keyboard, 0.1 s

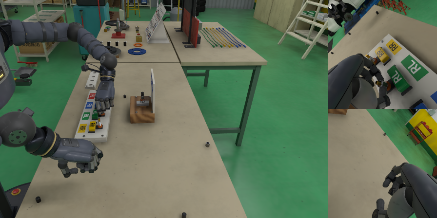R -196 497 474, 6 100 2, 87 -6 48, 15, tips 17 26 106, 17 68 108, 7 44 74, -10 40 66, -21 39 59. L -243 581 897, 0 100 -5, 4 5 100, 3, tips 17 -33 106, 18 -58 108, 7 -45 63, -10 -43 56, -22 -42 51. Base. Camera 621, 2 52 85, 100 -3 0

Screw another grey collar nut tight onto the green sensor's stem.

R> x1 L> s1 e11 x3
